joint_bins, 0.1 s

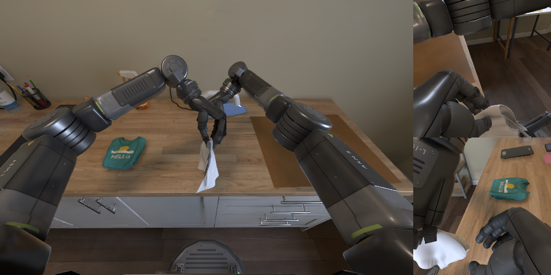R joints 80 3 -71 28 122 -106 -38, 477 -17 1084, -73 0 -68, 6 100 -6, 28, tips 15 25 124, 21 68 125, 4 68 125, -13 69 122, -28 71 109. L joints 79 23 -71 85 123 -83 -14, 361 -17 1135, -58 0 -81, -2 100 2, 0, tips 13 -36 124, 23 -51 125, 4 -51 126, -12 -48 122, -28 -49 109. Torso joints 390. Base. Head 0 48. Camera 73 1 1480, 67 0 -74, 0 -100 0

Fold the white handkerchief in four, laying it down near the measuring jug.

127 137 128 145 126 134 134 75 128 128 128 128 128 128 128 128 128 128 128 128 128 128 128 128 130 129 131 128 129 130 0 128 128 128 128 128 128 128 128 128 128 128 128 128 128 128 128 128 128 128 128 128
